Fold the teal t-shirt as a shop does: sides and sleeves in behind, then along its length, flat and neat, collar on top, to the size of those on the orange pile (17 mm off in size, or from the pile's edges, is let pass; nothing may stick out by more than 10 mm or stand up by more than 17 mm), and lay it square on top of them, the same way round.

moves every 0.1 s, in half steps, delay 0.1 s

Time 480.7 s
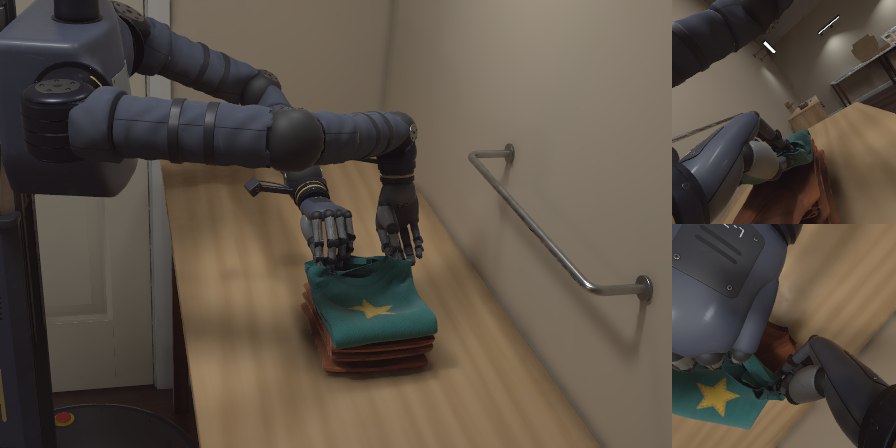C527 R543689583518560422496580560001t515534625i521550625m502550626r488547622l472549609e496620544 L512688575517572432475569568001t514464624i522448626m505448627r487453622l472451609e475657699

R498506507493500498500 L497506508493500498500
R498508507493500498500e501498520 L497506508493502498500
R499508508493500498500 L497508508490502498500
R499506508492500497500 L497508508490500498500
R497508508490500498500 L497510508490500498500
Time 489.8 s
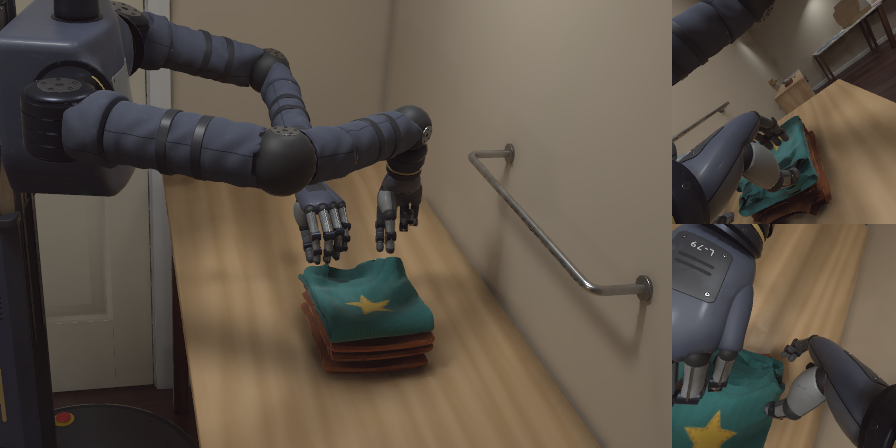C527 R540685590502588453498547588073t515504624i523591626m506592625r490540567l479539560e494623530 L508687581515588455472547584045t515483624i521424625m504423625r487423621l473421609e479646700

R500502494t500508500i500489500m500488500 L500504497
R500502494t500505500i500496500m500495500 L500502497
R502502496t500503500i500495500m500495500 L500504497
R502504496m500497500 L500504497
R500504494500500503500t500499500i500499500m500499500 L499504498
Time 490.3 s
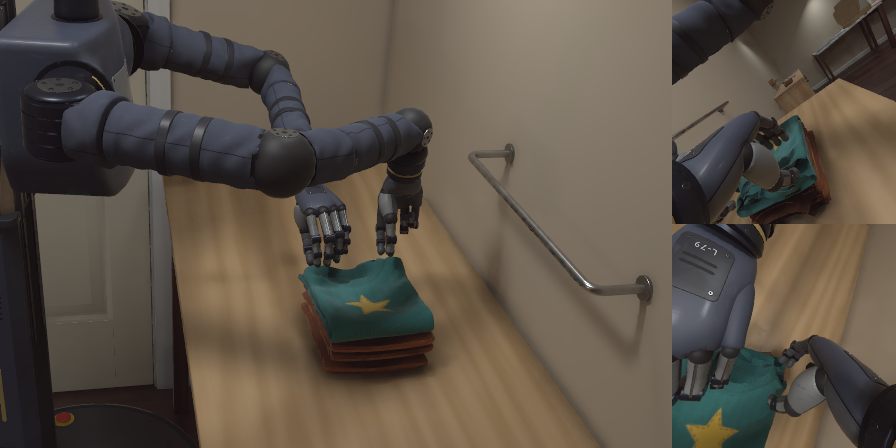C527 R540686589502588453498547588050t515514624i523579626m506579626r490540566l479539560e494623530 L509688580515588455472547584045t515483624i521424625m504423625r487423621l473421609e479647699

R500504494t500507499i500496499m500495499r500501499l500500499 L497504497
R500502494t500502500i500499500m500499500 L499504496
R500502494t500507499i500496499m500496499r500500499 L500504497
R500502494t500498500i500501500m500501500r500500501 L500504497
R500504494r500500501l501500500 L500504497
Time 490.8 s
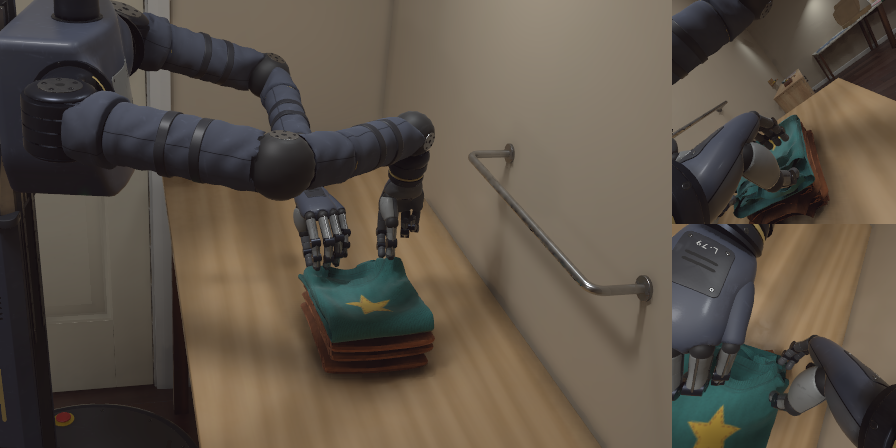C527 R540687588501588453498547588041t515519624i523575625m506575625r490540566l478539559e494624529 L508689579515588455472547584045t515483624i521424625m504423625r487423621l473421609e479648699

L500504497
R502502496
R502502496 L499504498
R499502496 L500504497
R499502496
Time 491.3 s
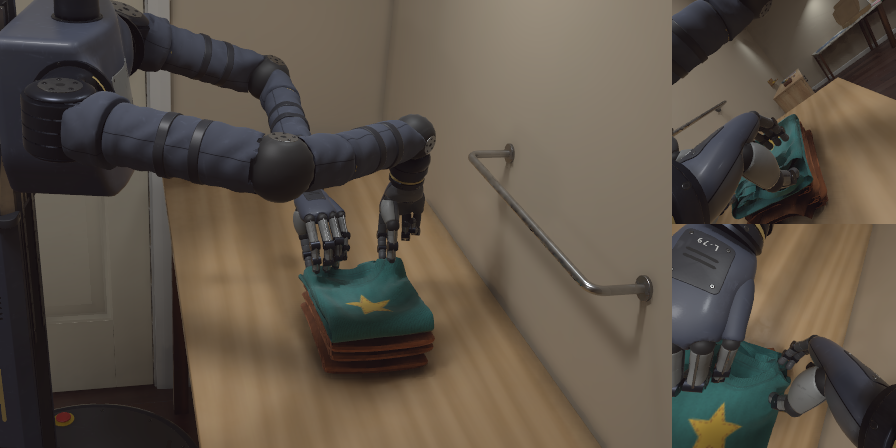C527 R541688587501588453498547588045t515517624i523576625m506577625r490540566l479539559e493624528 L508691579515588455473547584045t515483624i521424625m504423625r487423621l473421609e479649698

R500502497 L502502499
R500502497 L499502498
R500500494 L499502496
R501500492 L501502492
R501500489 L502502490
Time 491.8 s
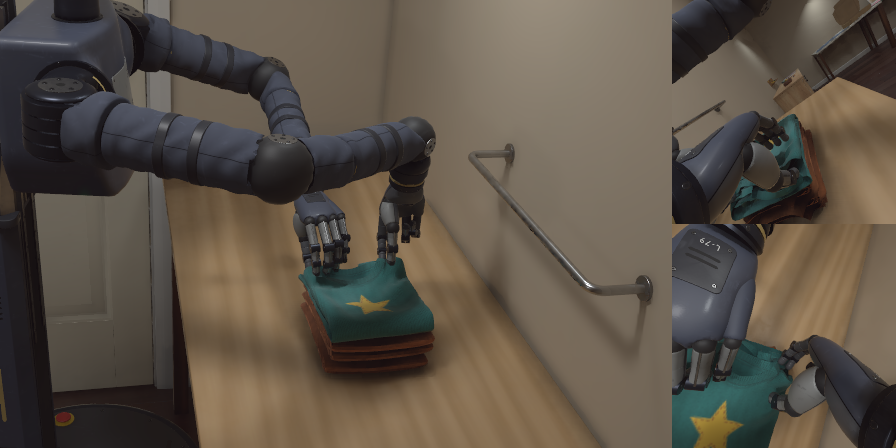C527 R541688585501588453498547588045t515517624i523576625m506577625r490540566l479539559e493624528 L509691578515588455472547584045t515483624i521424625m504423625r487423621l473421609e479649697

R501500489 L502500490
R501500489 L502500490
R501500492e500492497 L502500493
hold
hold
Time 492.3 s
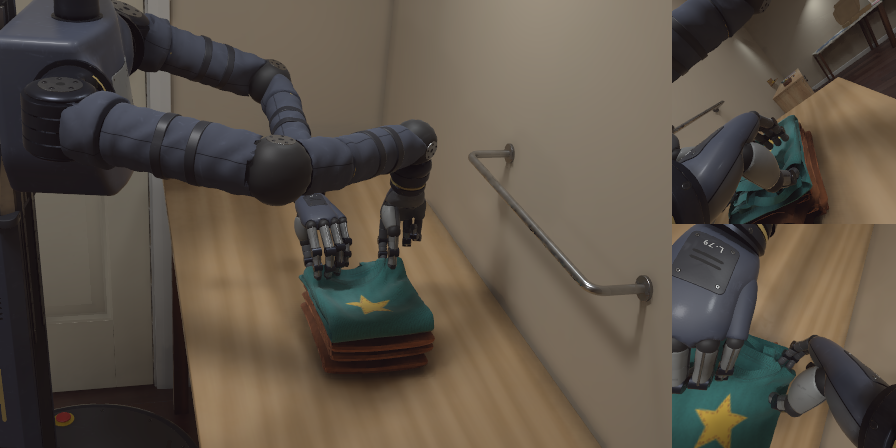C527 R541688583501588453498547588045t515517624i523576625m506577625r490540566l479539559e493624526 L509691575515588455472547584045t515483624i521424625m504423625r487423621l473421609e480650695

hold
hold
R499502498 L500500497
R500502497 L500500494
R502504499 L502500493
R503504497 L502500493
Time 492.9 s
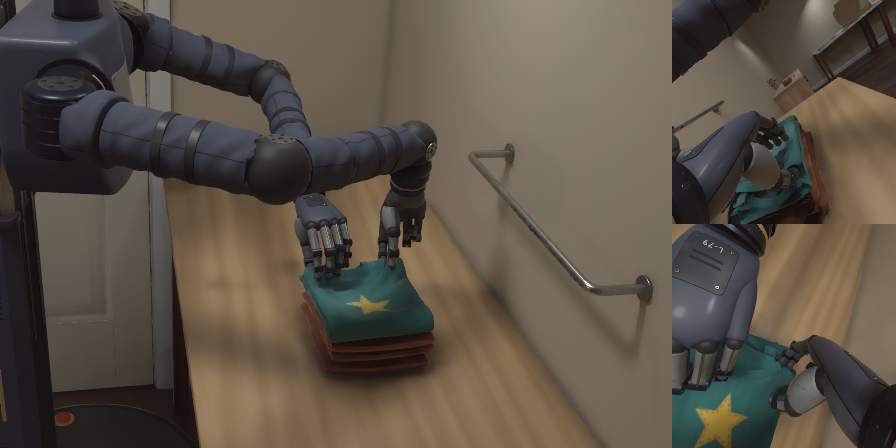C527 R541688582501588453498547588045t515517624i523576625m506577625r490540566l479539559e492624526 L509692575515588455472547584045t515483624i521424625m504423625r487423621l473421609e480650694

R502504496 L502500493
R502502493499500498500 L502500493
R501502492 L500500494
R502500490 L500500494
R502500490 L500502494
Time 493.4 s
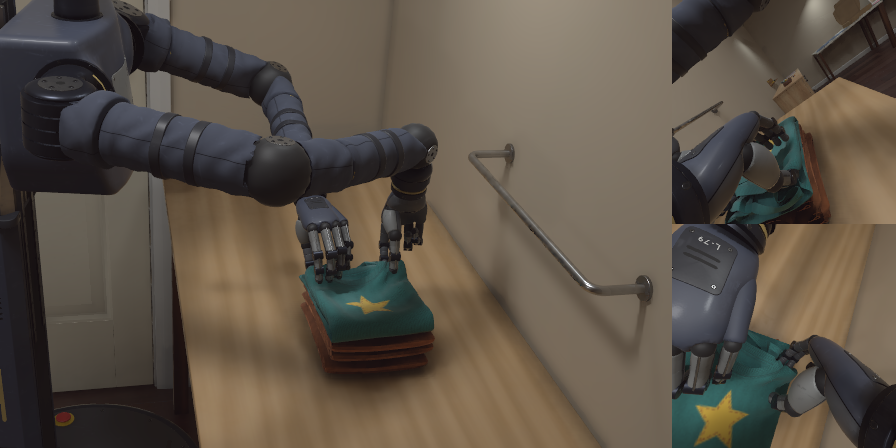C527 R541689581501588453498547588045t515517624i523576625m506577625r490540566l479539559e492624525 L510692573515588455472547584045t515483624i521424625m504423625r487423621l473421609e480650692

R501500492 L500502494
L500500497
hold
hold
R500500500 L500500500
hold
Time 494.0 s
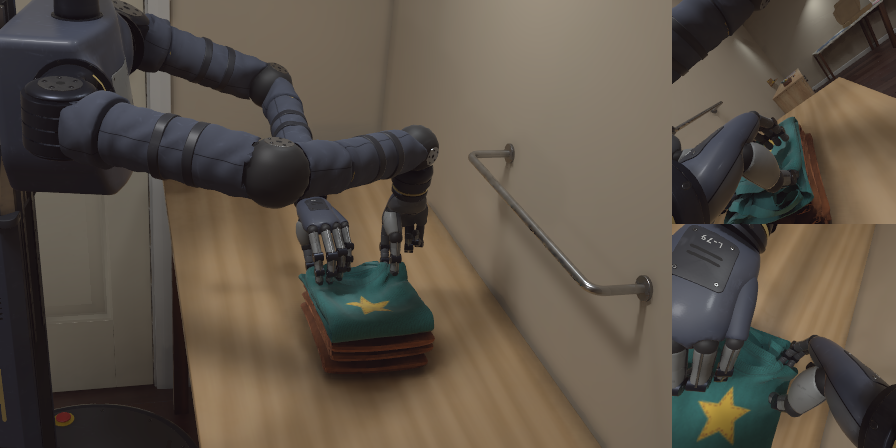C527 R542689579501588453498547588045t515517624i523576625m506577625r490540566l479539559e492624524 L510692572515588455472547584045t515483624i521424625m504423625r487423621l473421609e480651692

Rt500504500i500496500m500496500 Lt500496500i500504500m500504500r500504500l500504500
R502500499506502500500t500505500 L499500498504500502500t500495500i500505500m500505500r500505500l500505500
R503502497513502500500i500496500m500495500 L499502498507500502500
R502502496516500500500t500504500i500496500m500496500 L500502500507500502500t500496500i500504500m500505500r500505500l500505500
R500504497516500500500t500503500i500496500m500496500 L500504500508500503500t500496500i500504500m500505500r500505500l500505500
R500504500516500500500t500503500i500496500m500496500 L498502501508500503500i500504500m500505500l500505500
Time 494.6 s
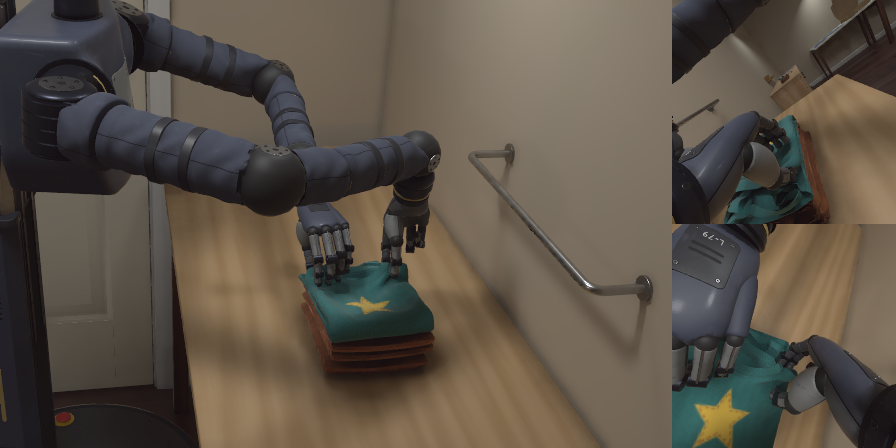C527 R542690579501592461499539592034t515522624i523571625m506571625r490540566l479539559e491626521 L510692572513590459472543586033t515478624i521429625m504429625r487429621l473427609e482649690

R501502502516500500500t500503500i500496500m500496500 L498502501507500502500t500496500i500504500m500505500r500504500l500505500
R500502500516500500500t500503500i500496500m500496500 L498502501507502502500t500496500i500504500m500505500r500504500l500505500
R500502500514500501500t500504500i500496500m500496500 L498502501508502503500t500496500i500504500m500505500r500504500l500505500
R501502502508500501500i500496500m500496500 Lt500496500i500504500m500505500r500505500l500505500
R500502503t499504500i500496500m500496500 L500500503t500495500i500505500m500505500r500504500l500505500
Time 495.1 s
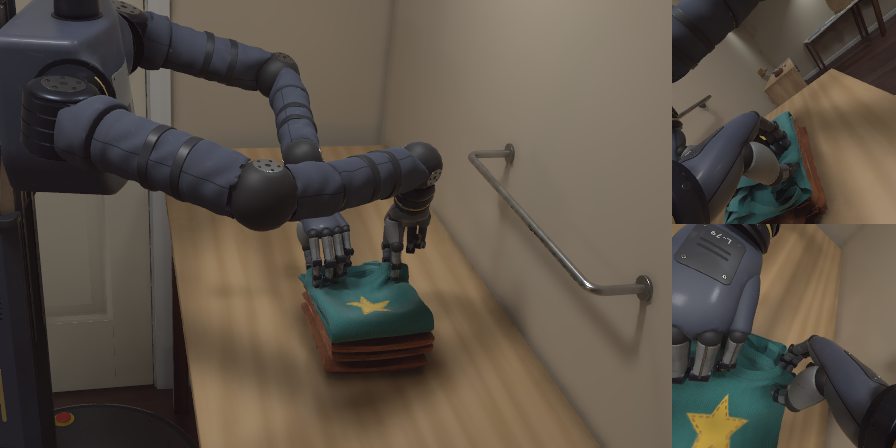C527 R542691580501596473499527596024t516526624i523565625m506565625r490540566l479539559e489629516 L509693573511593466472536589021t515472624i521436625m504437625r487435621l473435609e484644689

R500500506t499504500i500496500m500496500 L498500504i500505500m500505500r500504500l500505500
R500500506t500504500i500495500m500496500 L498500504t500495500i500505500m500505500r500505500l500505500
R500500503t500504500i500495500m500495500 L498500504t500495500i500505500m500505500l500505500
R500500503t500504500i500495500m500495500 Lt500495500i500505500m500505500r500505500l500505500
R500500503t500504500i500495500m500495500 L498502501t500494500i500506500m500505500r500505500l500505500
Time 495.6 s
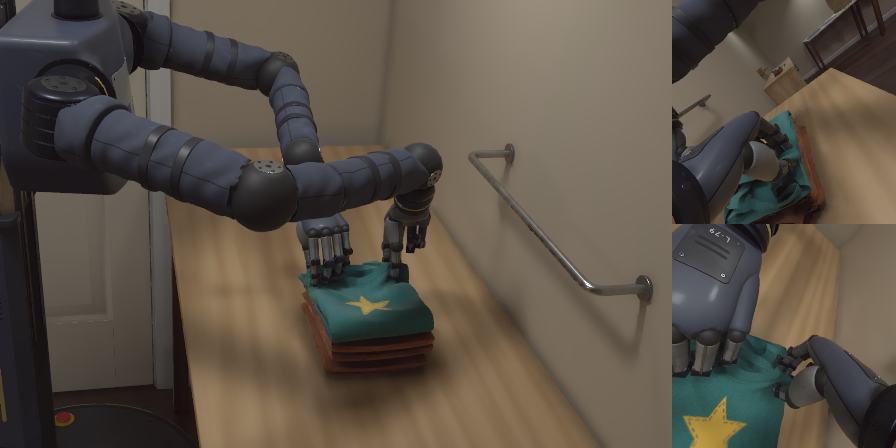C527 R542691581501596474498526596012t515532624i524559625m506558625r490540566l479539559e489630517 L509693574511593466471536589008t515466625i521442626m504444625r487442621l472442609e484644689

R500500503t500504500i500495500m500495500 Lt500494500i500506500m500505500r500505500l500505500
Rt500504500i500494500m500495500 L498500501t500493499i500507499m500506499r500505500l500506500
Rt500505500i500494500m500495500 Lt500493499i500507498m500506499r500505500
R500500500t500505500i500494499m500495500 Lt500491499i499507498r500505500
Rt500506500i500494498m500495500 Lt502479493i498511496m501505497r500504500
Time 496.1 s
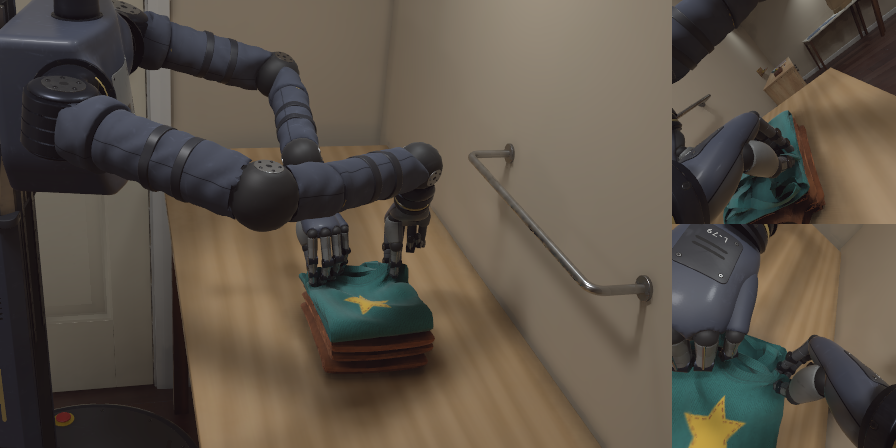C527 R542691581501596474498526596002t515536625i524553626m506552625r490540566l479539559e489630517 L509693574511593466471536589000t515464625i522447626m504450626r487449622l472450610e484644690

Rt500507499 Lt505463482i497520491m501510494
Ri499498499m500498499 Lt507451470i497528486m502515492
Rt502522492i496491496m499490494r500500498l500500499 Lm502515492
Rt505537482i493483493m497483489r500500497l500500497
Rt507547471i492476488m496477484 Li497528485
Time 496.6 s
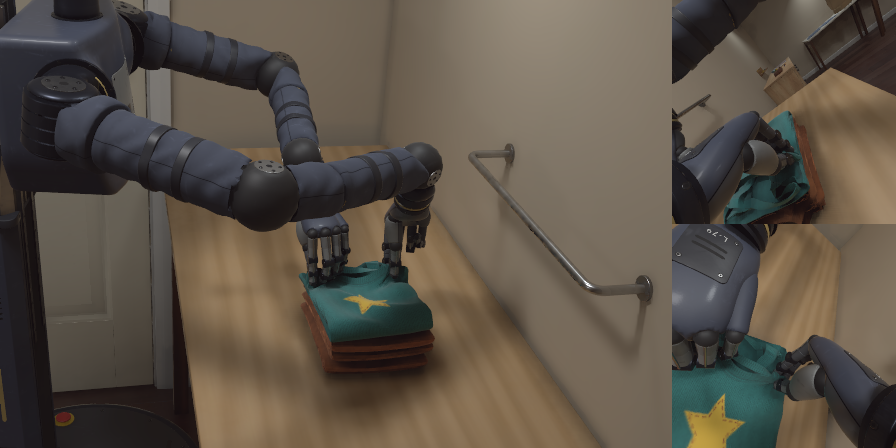C527 R542691581501596474498526596000t515538625i524550625m508550626r490540566l479539559e489630517 L509693574511593466471536589000t515461625i521448626m503452626r487453622l472451609e484644690

Rr500500497 Lm502514492
Rt507547471m496477484r500500497l501501498
Ri491477488l501501498
Rr500500497l501501498
Rl500500498
R500498503497500500500r500501497l500500498 L500498503499500498500
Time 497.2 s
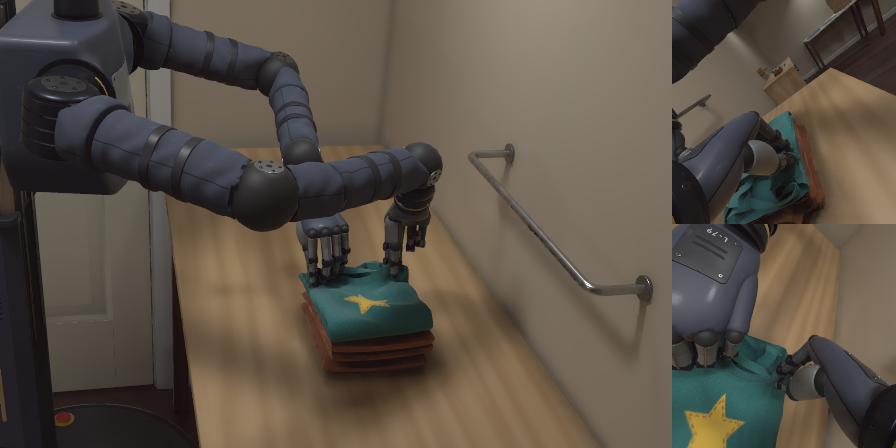C527 R542691582501596474498526596000t514539625i525549625m506549626r490540561l479540555e489630517 L509693574511593466471536589000t515461625i521448626m503452626r487453622l472451609e484644690

R500496506494498500500l500500498 L498496504495498497500
R498492507492496499500r500501497l500501498 L497492508492498497500
R499492508489496499500 L498492510492500497500
R498490510487498500500r500501498 L498490510490500498500i497528485
R498490510486498499500l500501499 L497492508490500498500
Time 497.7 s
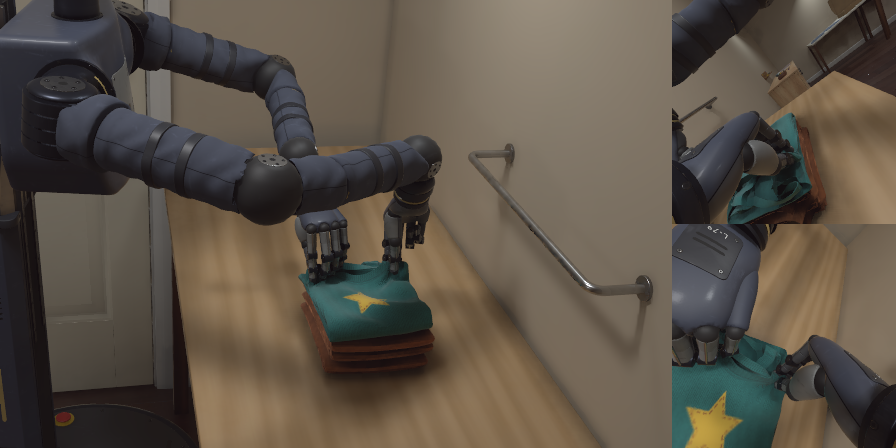C527 R542690582501595469497531595000t514539625i525548625m506549626r490541557l479541552e490628520 L509692575513592462471540587000t515461625i521448626m503452626r487453622l472451609e482647692

R498490510486496499500r499501499 L498492510489500496500
R498490510486496499500r499501499 L498490510489500496500
R499490511486496499500 L496490511489500496500
R498490510487496500500e509480526 L497488508489500496500
R498492510489496499500 L497492508490500498500
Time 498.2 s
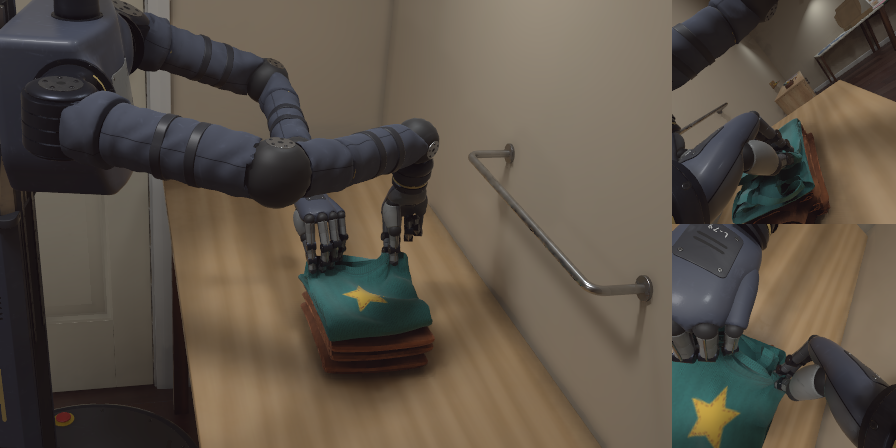C527 R542687585503590456494544590000t514539625i525548625m506549626r490543556l478542551e493625526 L508689577516587453473550582000t515461625i521448626m503452626r487452622l472451609e478650697

R499492508489498499500 L498492507490500498500
R498494507490498501500 L497492505492500497500
R500494506492498499500 L497494505495500497500
R500496503
hold
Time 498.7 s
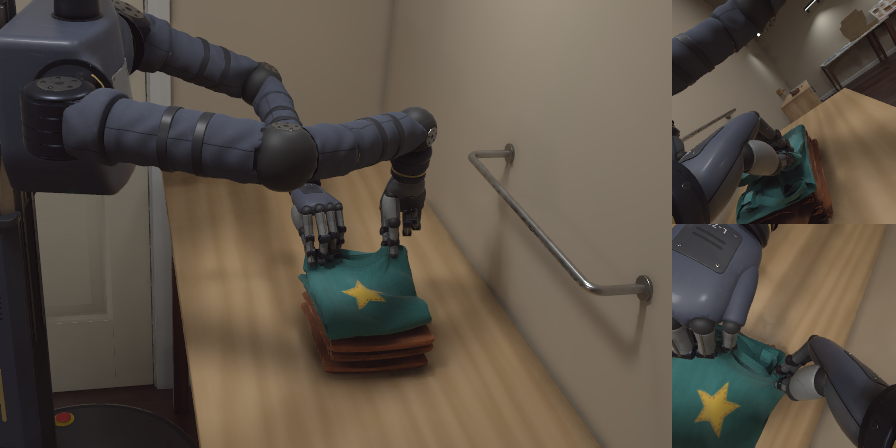C527 R542685586504585448492552585000t514539625i525548625m506549626r490543556l478542551e494621532 L508687579518582446475557578000t515461625i521448626m503451626r487452622l472451609e475654701

hold
hold
hold
R498500504497500500500 L500500500497500500500
R498500507 L498502501
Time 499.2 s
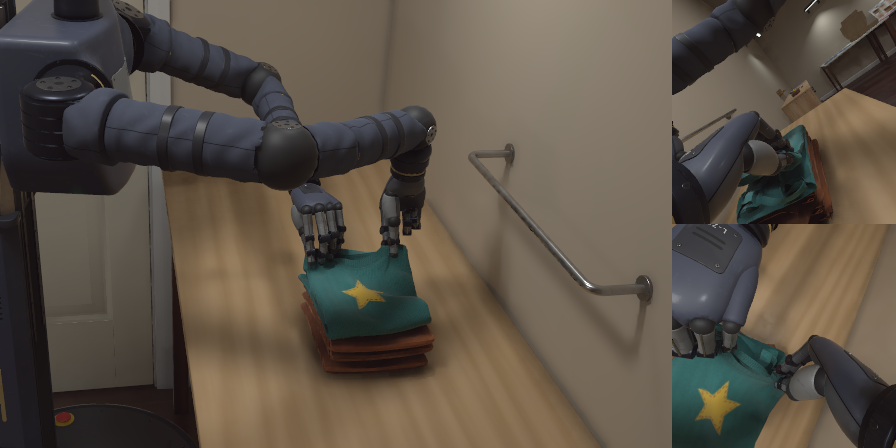C527 R542685586505585447492553585000t514539625i525549625m506549626r490543556l478542551e494621532 L508687579518582446475557578000t515461625i521448626m503451626r487452622l472451609e475654701

R498500510494498500500 L500504503496500498500
R498502510492498499500 L498504501496500498500
R496504511492498499500 L498506501494498500500
R496504511493498498500 L497506503494498500500
R498504510493498498500 L497508503493500498500
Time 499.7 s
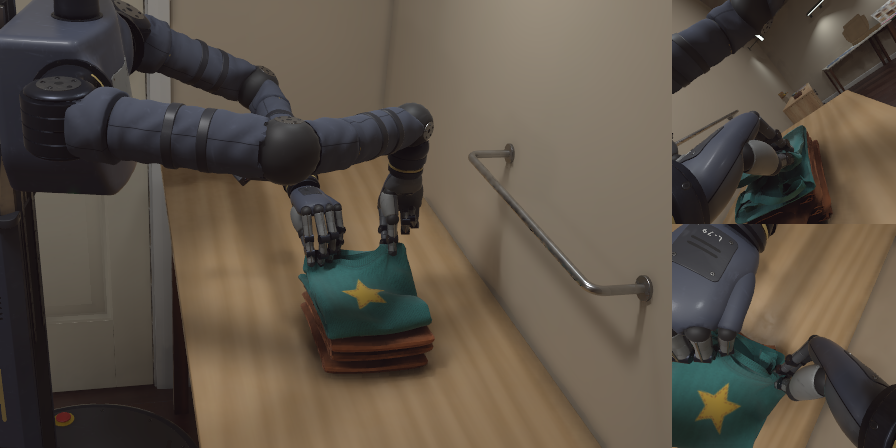C527 R541685589506582443492558581000t514539625i525549625m506549626r490543556l478542551e495621536 L508688579519580443475560576000t515461625i521448626m503451626r487453622l472451609e473657701

R498506507492498499500 L497506503493500498500
R498508507492498499500 L498508501494500500500
R498508507492498499500 L498506501496500498500
R498508504492498499500m497477485 L497506503496500498500
R498508504494498500500 L497506503495500497500
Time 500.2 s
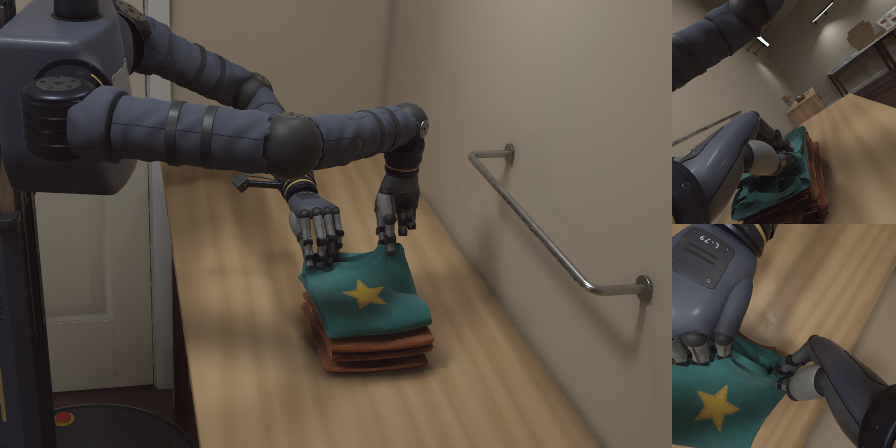C527 R541687590508577437491563577000t514539625i525549625m506548626r490543556l478542551e496621541 L507690579520577439475564573000t515461625i521448626m503451626r487453622l472451609e470660702

R498508504494500500500 L498506501496500498500
R500506503494500500500 L498504501497500500500
L500502500497500500500t507453471
hold
R500500500
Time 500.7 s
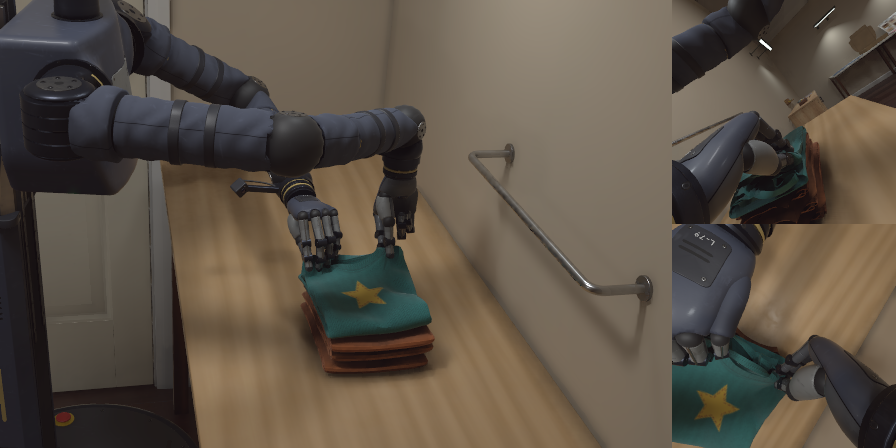C527 R540689591508574433491567574000t514539625i525549625m506548626r490543556l478542551e496622544 L507691580521574436476567570000t515461625i521448626m503451626r487453622l472451609e468662703

hold
Lm502513492
Lt505466482i498518492m501505496r500494501l499495501
L500498497t501494496i499497499m501489499r499484501l498486501
L500498494t500515499i500484500m500481500r500480501l500478500
L500496494t500519499i500481499m501484499r500482499l501484500
L502496496t500522500i500481498m501484500r501489499l501491499
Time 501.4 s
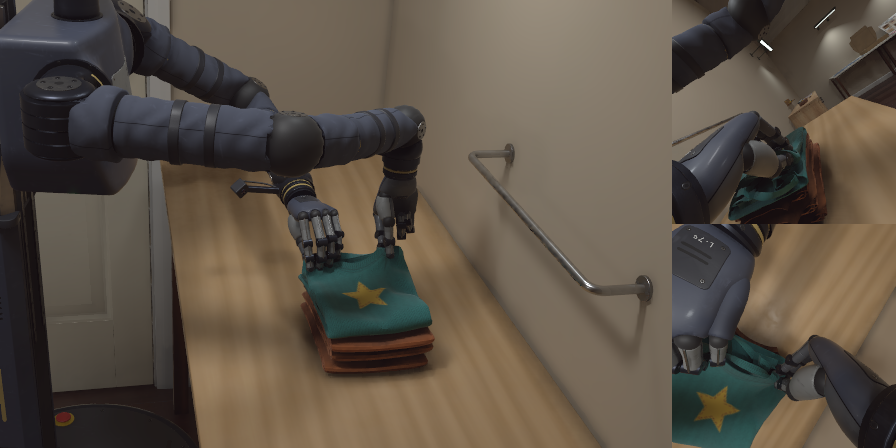C527 R540689591508574433491567574000t514539625i525549625m506548626r490543556l478542551e496622544 L507691579521574436476567570003t515460623i521443626m504442625r487439623l471438610e468663702

L502494496t500510500i500492499m500492500l501495499
L502496496t500502501i500499500m500496501
L500496494t500498501
L502494496m500501500
L502494496
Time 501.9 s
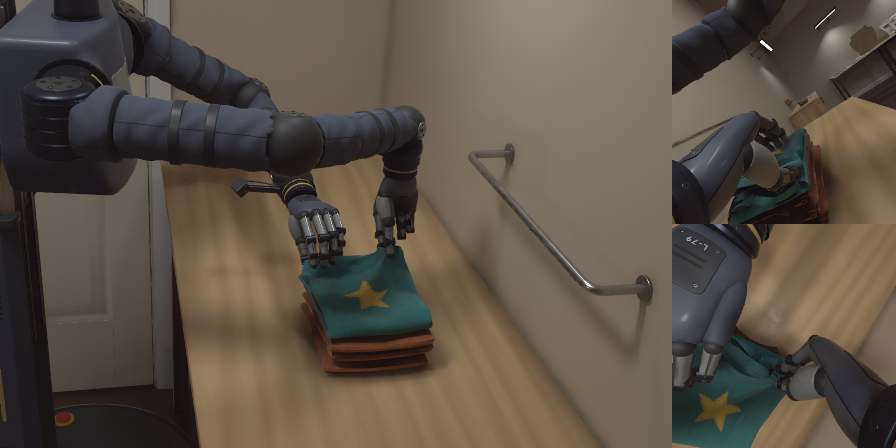C527 R540689591508574433491567574000t514539625i525549625m506548626r490543556l478542551e496622544 L507690578521574436476567570036t515479625i521428625m504428626r488428622l473427609e469663701

L500494494
L500496494
hold
L502498499
hold
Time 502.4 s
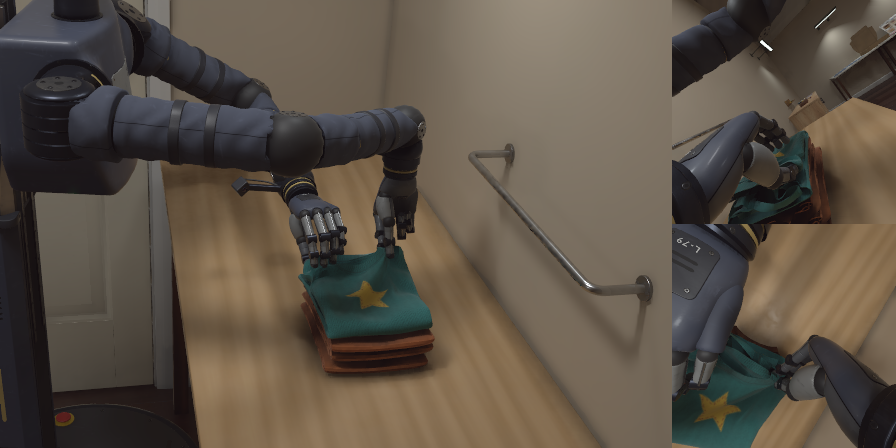C527 R540689591508574433491567574000t514539625i525549625m506548626r490543556l478542551e496622544 L508688577521574436476567570035t515478625i521429625m504428625r488428622l473426609e470662700

hold
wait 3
L499502498
L500502497
L503502497
L505504496
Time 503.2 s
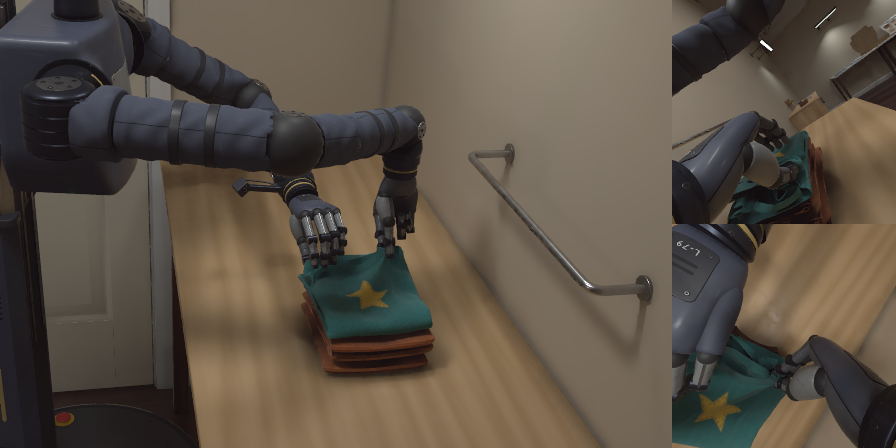C527 R540689591508574433491567574000t514539625i525549625m506548626r490543556l478542551e496622544 L508689576521574436476567570035t515478625i521429625m504428625r488428622l473426609e470663700

L505504493
L503502492
L502502490
L502500490
L503500492
